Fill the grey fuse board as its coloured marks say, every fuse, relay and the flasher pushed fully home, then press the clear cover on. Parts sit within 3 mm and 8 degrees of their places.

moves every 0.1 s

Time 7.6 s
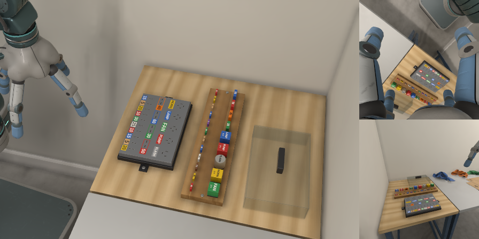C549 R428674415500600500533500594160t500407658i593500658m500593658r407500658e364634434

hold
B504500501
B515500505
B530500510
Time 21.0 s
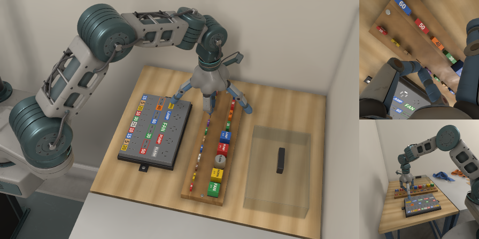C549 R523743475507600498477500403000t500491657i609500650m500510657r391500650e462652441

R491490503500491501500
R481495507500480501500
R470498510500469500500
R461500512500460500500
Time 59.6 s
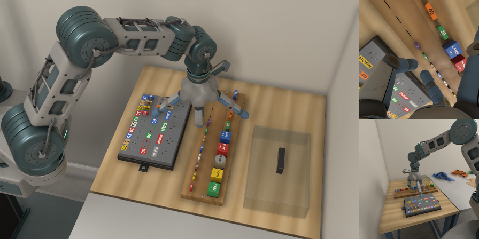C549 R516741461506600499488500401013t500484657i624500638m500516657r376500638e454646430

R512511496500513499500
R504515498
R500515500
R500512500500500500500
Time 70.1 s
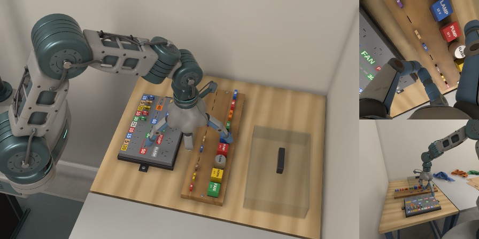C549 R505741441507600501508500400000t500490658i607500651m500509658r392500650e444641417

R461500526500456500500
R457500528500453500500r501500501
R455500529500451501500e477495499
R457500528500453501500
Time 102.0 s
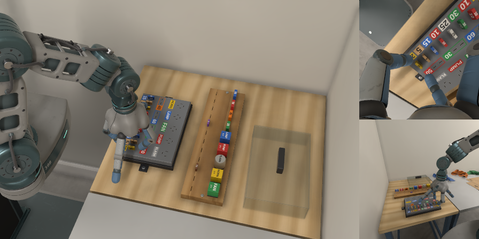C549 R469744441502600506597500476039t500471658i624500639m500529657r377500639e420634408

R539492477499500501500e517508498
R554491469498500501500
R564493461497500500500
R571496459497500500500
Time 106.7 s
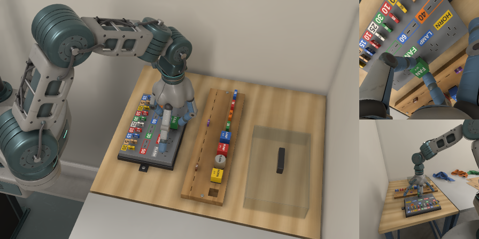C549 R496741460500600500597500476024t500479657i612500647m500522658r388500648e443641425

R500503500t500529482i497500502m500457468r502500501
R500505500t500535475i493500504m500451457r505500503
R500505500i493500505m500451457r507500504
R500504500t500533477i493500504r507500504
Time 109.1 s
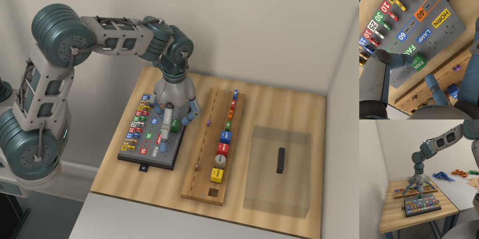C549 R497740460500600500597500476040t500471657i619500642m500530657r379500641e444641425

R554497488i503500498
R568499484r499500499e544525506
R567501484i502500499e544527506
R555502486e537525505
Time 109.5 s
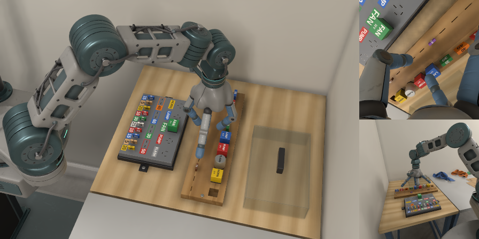C549 R521738454499600500597501476040t500471657i623500639m500530657r376500638e461650428

R533504492
R514508497
R503513500
R500517501
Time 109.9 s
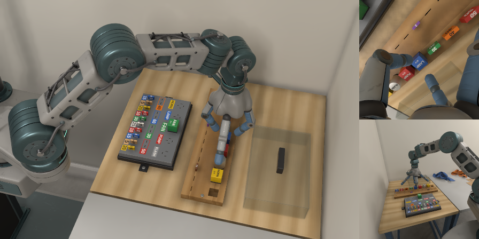C549 R533742451500600500597500476040t500471657i624500638m500530657r376500638e468655429

R499517500
R500513500
R500506500
hold
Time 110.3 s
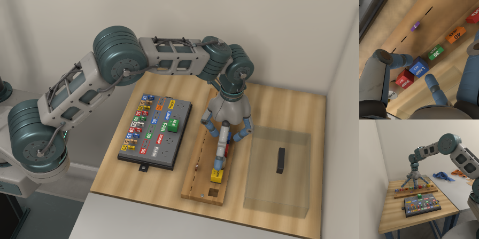C549 R533747452500600500597500476040t500471657i624500638m500530657r376500638e469657429

hold
Rt500504500m500495500
hold
Rt500504500m500495500
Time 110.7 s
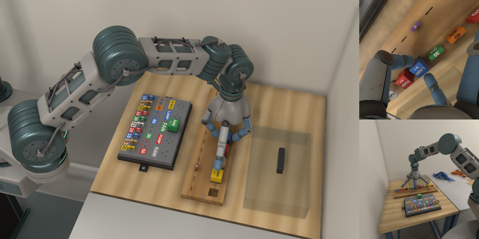C549 R533747452500600500597500476034t500474657i624500638m500527657r376500638e469657429

Rt500504500m500495500
Rt500504500m500495500
Rt500504500m500495500
Rt500502500m500498500
Rt500502499i499500501m500496498r501500501
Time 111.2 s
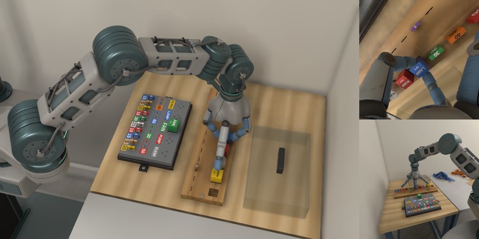C549 R533747452500600500597500476025t500478658i624500638m500522658r376500638e469657429

R500499500i496500503m500495497r503500503
R500491500t500504499i495500504m500494498r505500504
R500483500t500504499i495500505r505500504
R499481501i493500505r504500503
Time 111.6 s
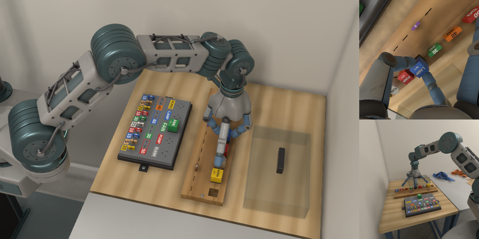C549 R533742452500600500597500476024t500478658i619500643m500522658r381500643e468656429

R495485503i493500505r506500505
R478491513i496500503r506500505
R458496524i497500502
R442498534r500500499
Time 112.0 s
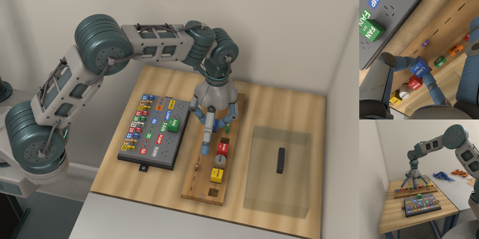C549 R524739457500600500597500476024t500478658i613500647m500522658r387500647e461650430

R436500538r497500497
R444501533i499500501r498500498
R459502524r503500502e480495503
R478504512e490499501
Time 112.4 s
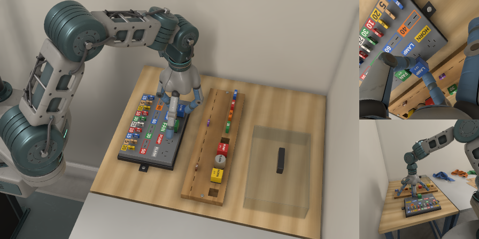C549 R501740471501600499597499476024t500478658i612500648m500522658r386500646e448644432

R492504503
R500503501
hold
hold
hold
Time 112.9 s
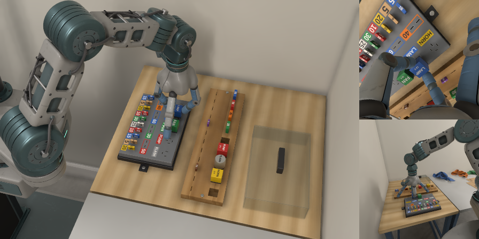C549 R499741472500600500597500476024t500478658i612500648m500522658r389500648e448644432

Rt500511495i501500499m500482491r499500499
R500501500t500523487i499500500m500465477r501500501
R500503500t500534476i496500503m500452459r504500503
R500504500t500534476i493500505m500451458r507500504
R500504500i493500504m500451457r507500504
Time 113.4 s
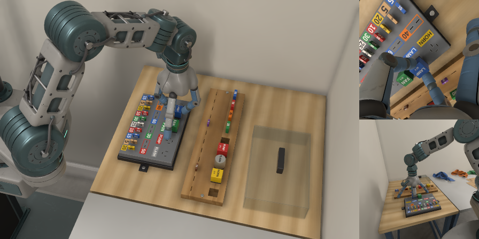C549 R499742472500600500597500476020t500481656i610500649m500520657r391500649e448644433

R500504500t500532478i495500503r507500504
R500506500i496500502r507500504
R500507499i495500502r506500503
R499509499
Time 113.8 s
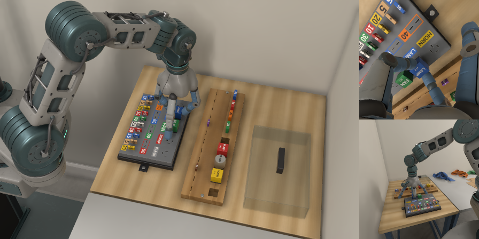C549 R499743472500600500597500476020t500481656i602500654m500520657r400500655e448644433

R499512500i496500502r503500501
R499514500
R499515499
R499512500
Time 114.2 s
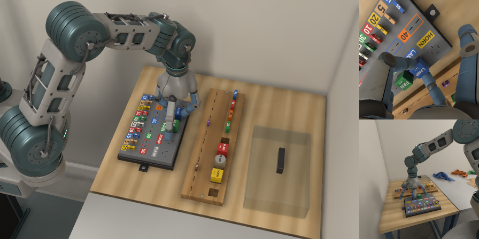C549 R499745472501600500597499475020t500481656i599500655m500520657r403500656e449645433

hold
hold
R500505500t500518490m500472483
R499500500t500501500m500501500
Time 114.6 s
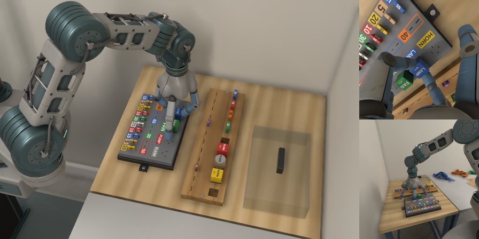C549 R499745472501600500597499475021t500480656i598500656m500520657r403500656e449645433

R499499500t500498500m500502500
R500499500t500496500m500504500
Rt500493500i507500496m500506500r492500496
R500499500t500492501i515500491m500507500r485500492
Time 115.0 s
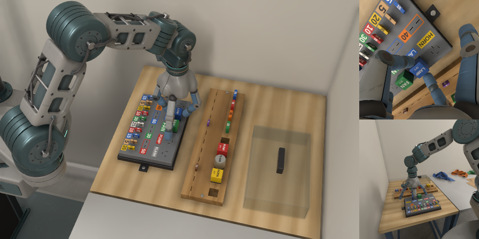C549 R499744472500600500597500476030t500476656i599500655m500525657r402500655e449645433

R500496500t500495501i515500491m500505500r485500491
R500493500i514500490r486500491
R501489499i512500491r488500491
R503487496i509500493r490500493
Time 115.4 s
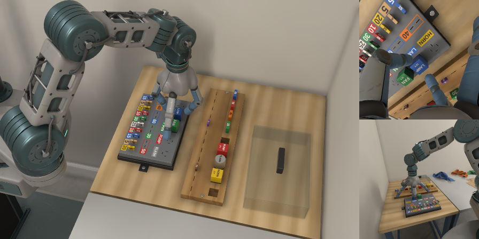C549 R499742472500600500597500476040t500471657i617500644m500530657r384500645e448644432

R514490486r492500494
R528494473i504500497
R541497460
R549499452r499500499
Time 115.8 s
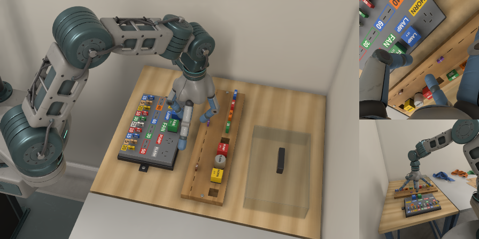C549 R512738458500600500597500476040t500471657i624500638m500530657r376500638e452645429

R550500451
R546501456
R533504468e520515490
R519508481e513513493
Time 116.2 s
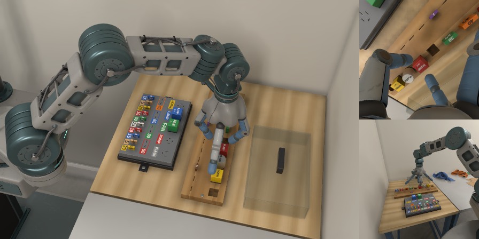C549 R529739442499600500597501476040t500471657i624500638m500530657r376500638e463651423

R508514492
R502518499
R500517501
R500512500
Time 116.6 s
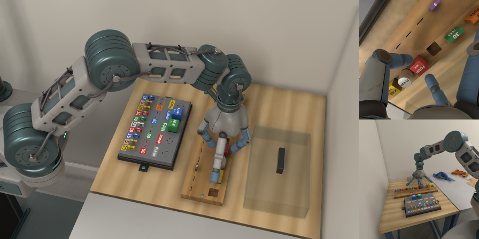C549 R530745441500600500597500476040t500471657i624500638m500530657r376500638e466654423

R500506500
hold
hold
hold
Rt500504500m500496500
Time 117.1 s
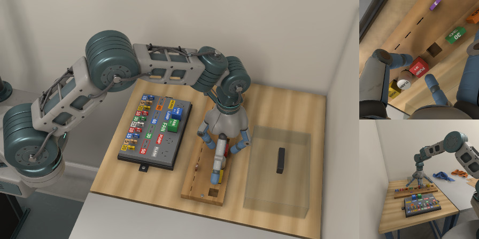C549 R530747441500600500597500476040t500471657i624500638m500530657r376500638e466655423

hold
Rt500504500m500496500
Rt500504500m500496500
Rt500504500m500496500
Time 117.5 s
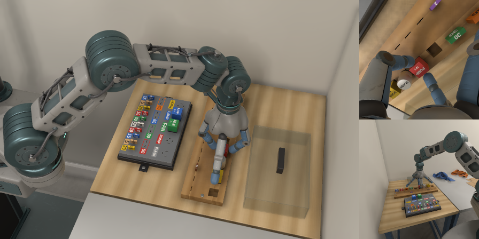C549 R530747441500600500597500476031t500475657i624500638m500525657r376500638e466655423

Rt500504500m500496500
Rt500504500m500496500
Rt500500499m500499500
Rt500502499i498500502m500496498r502500502
R500501500i496500504r504500503
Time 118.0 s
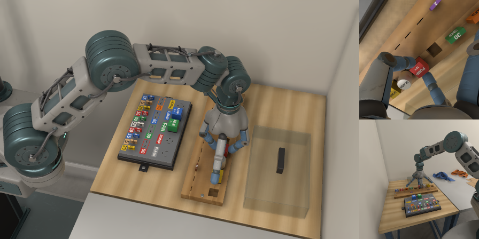C549 R530747441500600500597500476026t500478657i624500639m500523657r376500639e466655423

R500499500t500503499i495500504m500495498r505500504
R500491500i496500504r505500504
R500482500i496500503r507500505
R499481500i495500504
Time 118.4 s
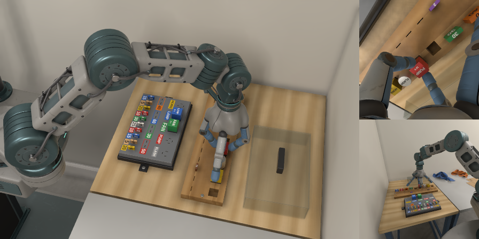C549 R530743441500600500597500476025t500478657i618500643m500522657r383500644e465653423

R494485501i497500503r505500504
R479491505i496500503r503500503
R460496509i498500501
R443498513i500500499r502500501
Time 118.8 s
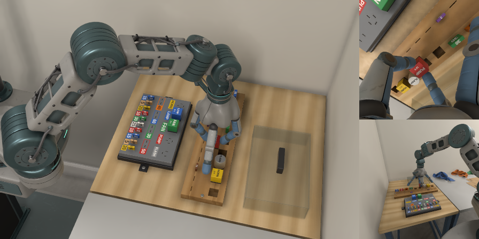C549 R521739443500600500597500476025t500478657i614500647m500522657r387500648e457648422

R434500515i499500501r498500498
R438501513
R450502510i497500502r501500500
R471504507i501500499
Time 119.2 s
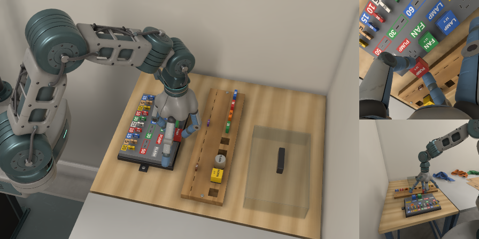C549 R496740448501600500597499475025t500478657i613500648m500522657r386500646e440639419

R488504503
R498503501i499500500
R500501500
hold
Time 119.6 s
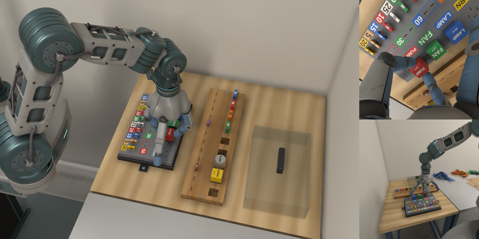C549 R493741449500600500597500476025t500478657i613500647m500522657r389500648e439639419

hold
hold
R500502500
R500504500
R500506500
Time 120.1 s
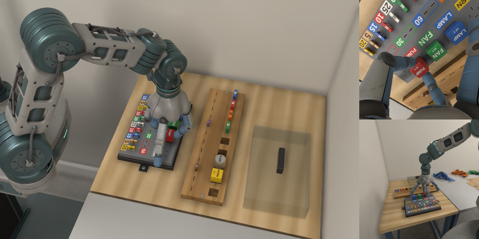C549 R493742449500600500597500476024t500478657i611500648m500522657r389500648e439639419

R500504499505500499500
R500503498509500498500
R499502497510500497500
R499502498509500498500e491502485
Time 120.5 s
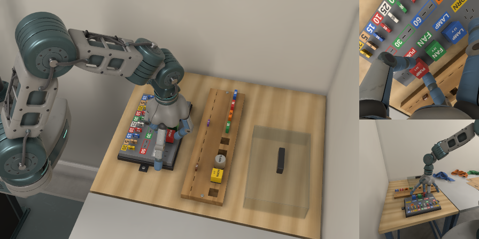C549 R493743449503599511597500476024t500479657i611500648m500522657r389500648e438639415

R499502500506500499500
hold
R500501500
hold
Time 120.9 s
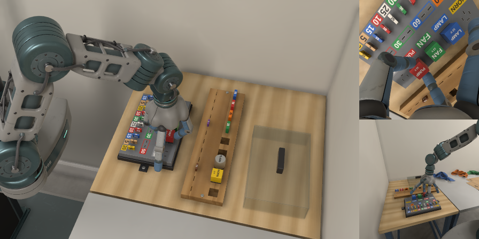C549 R493743449504599514597500476024t500479657i611500648m500522657r389500648e436640413

Rt500506498i501500500m500491496r499500500
R500501500t500517492m500475486
R500502500t500528483i498500502m500459471r502500502
R500503500t500533477i494500504m500452460r507500504
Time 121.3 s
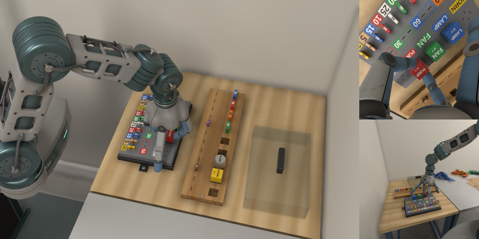C549 R493743449504599515597500476021t500481656i611500649m500521657r389500649e437640413

R500504500i494500504m500452459r507500504
R500506500i495500503r506500504
R500508500t500531479i495500503r507500504
R500510500r506500503
